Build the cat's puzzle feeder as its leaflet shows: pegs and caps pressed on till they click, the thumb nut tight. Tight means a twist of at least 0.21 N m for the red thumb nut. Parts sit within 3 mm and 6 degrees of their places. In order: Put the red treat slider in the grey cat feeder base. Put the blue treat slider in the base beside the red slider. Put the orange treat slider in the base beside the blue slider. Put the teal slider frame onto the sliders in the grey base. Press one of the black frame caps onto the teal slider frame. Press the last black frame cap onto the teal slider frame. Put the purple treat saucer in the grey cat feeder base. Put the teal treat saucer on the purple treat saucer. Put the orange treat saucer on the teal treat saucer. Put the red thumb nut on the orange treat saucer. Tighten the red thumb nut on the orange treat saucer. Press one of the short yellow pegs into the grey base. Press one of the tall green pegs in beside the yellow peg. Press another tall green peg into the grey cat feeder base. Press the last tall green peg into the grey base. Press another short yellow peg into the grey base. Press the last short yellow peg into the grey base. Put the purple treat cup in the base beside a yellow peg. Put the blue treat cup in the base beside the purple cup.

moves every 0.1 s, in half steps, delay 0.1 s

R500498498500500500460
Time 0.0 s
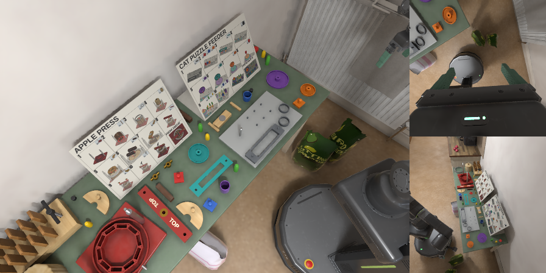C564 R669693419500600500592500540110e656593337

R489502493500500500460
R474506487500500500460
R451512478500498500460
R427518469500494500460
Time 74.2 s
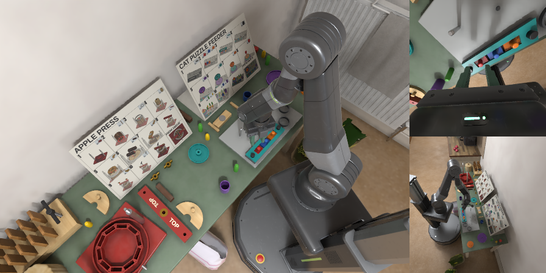C564 R550749368505598482596501528035e555604350

R541500604508500501500
R541500604508500501500
R541500604508498501500
R541500604506498501500
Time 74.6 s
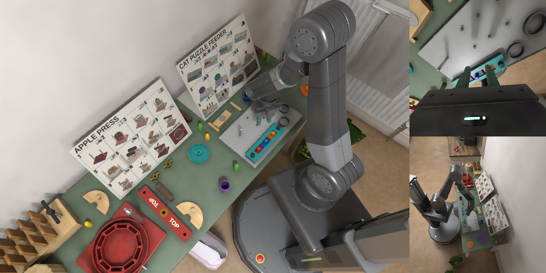C564 R559749391503599486596501528035e563606362

R541500604506500501500
R541502604508500501500
R541500602508500501500
R541500602508500501500
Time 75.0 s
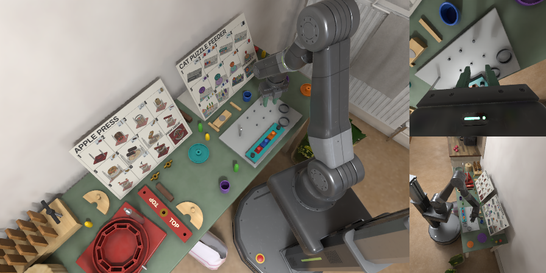C564 R568749414502600491596501529035e569610373

R541500602508500501500
R541498602508500501500
R541498602506500501500
R541500602506500501500
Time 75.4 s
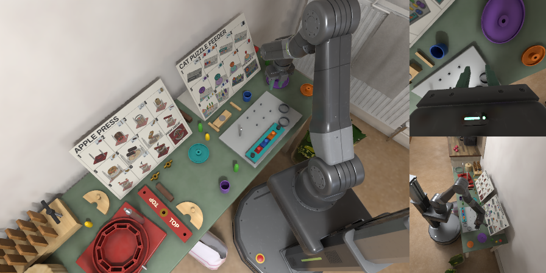C564 R577749437501600496596501529035e576617383

R536504594506500501500
R532512579
R523520556504500499500
R512524531
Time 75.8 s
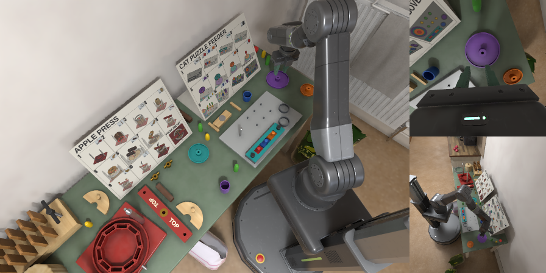C564 R585751458500600499596501529035e581626394

R503518512
hold
R500500498
hold
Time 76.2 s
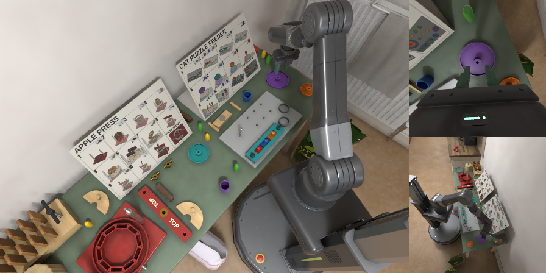C564 R587754462500600500596500529035e581630397

hold
hold
hold
R498498496
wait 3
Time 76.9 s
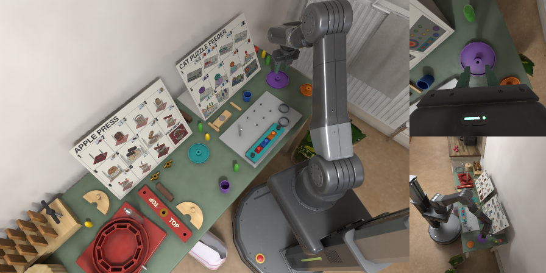C564 R587755462500600500596500529035e581630397

R500508498
R499520496
R499532496
R500540498
R500540498
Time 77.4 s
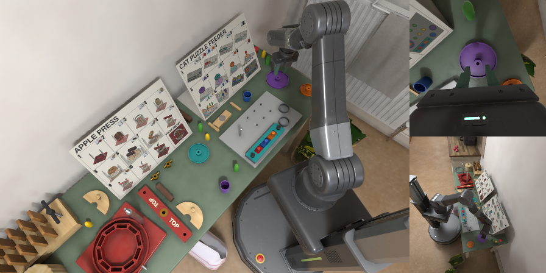C564 R587759462500600500596500529035e581632399

R500538498
R500530498
R500524498500500500466
R500512498
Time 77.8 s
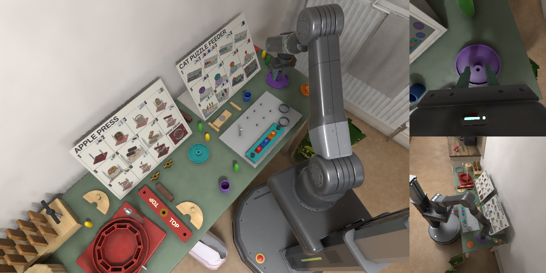C564 R587768462500600500596500529035e580637403

R500506498
hold
hold
hold
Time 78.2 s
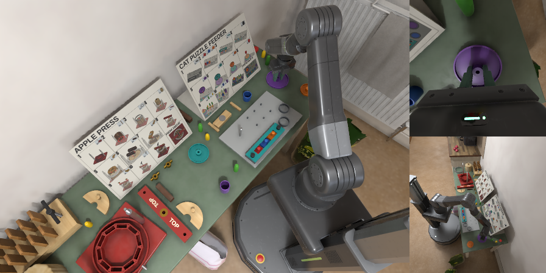C564 R587770462500600500596500529023e580639404

hold
R500482498
R498462496
R488442481
R475432463
R460438441
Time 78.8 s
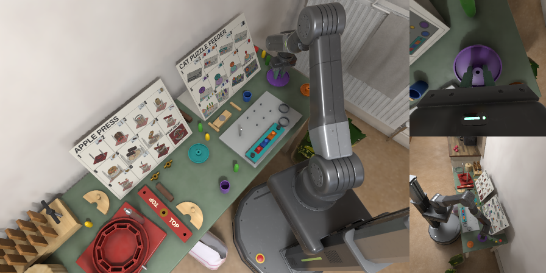C564 R585763460500600500596500529023e580633400

R450454424
R445468414
R442476411
R440482411
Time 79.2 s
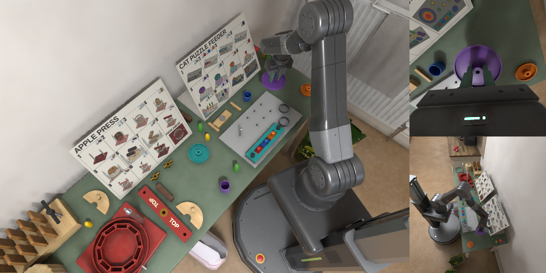C564 R575752445500600500596500529023e575620387

R440482411
R442482411
R442482411
R442484411498500502500
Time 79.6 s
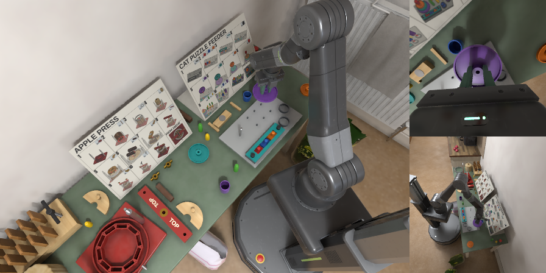C564 R562748425500600500596500529023e567612374

R442484409
R442482411
R442482411
R442484411
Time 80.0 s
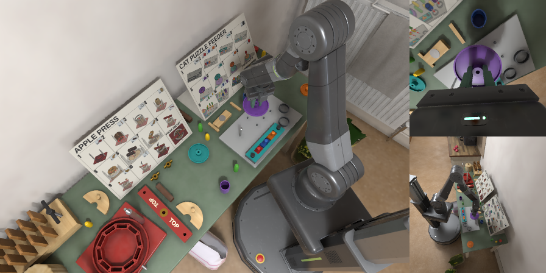C564 R549745405500600500596500529023e562606361

R445486414
R452496425
R460508441
R475520465
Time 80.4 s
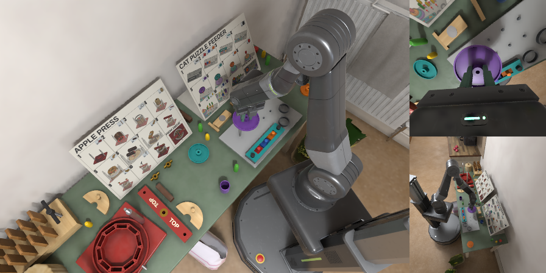C564 R537742387500600500596500529023e557602348

R490524485
R499514496
R502504500
hold
